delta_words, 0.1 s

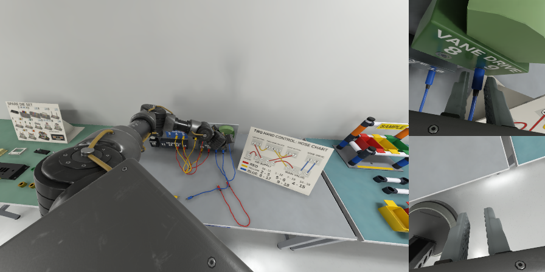R 591 465 43, 5 97 24, 98 0 -18, 20. L 150 637 572, 45 69 58, 86 -50 -7, 20. Base. Head 39 46. Camera 810, 0 72 70, 100 0 0

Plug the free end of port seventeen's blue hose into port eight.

R right 0 L left 4 up 8 near 3 tipaway 0 open 6 B500500500 E499500
